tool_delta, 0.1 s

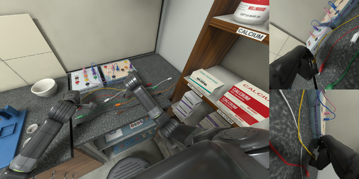R 25 509 532, 54 71 44, -61 -3 79, 11, tips 17 28 106, 18 66 108, 6 43 74, -10 41 66, -21 39 60. L -323 493 336, -27 94 22, 21 28 -94, 2, tips 18 -34 106, 18 -58 108, 6 -45 63, -10 -43 56, -22 -42 51. Base. Camera 531, 0 75 66, 100 -1 0

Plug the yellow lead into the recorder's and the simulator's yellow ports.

R519507489505512493501t500500500i500501500m500500500r500500500l499500500 L496495496500516489498t500497498i500503499m500500500r500500500l501501500 B500500500
